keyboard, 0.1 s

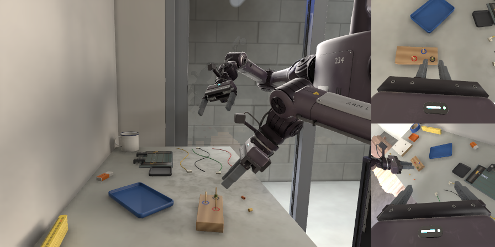R 105 106 934, -33 66 -68, -76 24 60, 110. L 111 257 635, -62 78 11, 17 0 98, 27. Camera 330, 0 17 99, 100 -1 0

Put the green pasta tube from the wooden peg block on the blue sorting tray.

L> a5 f5 w1
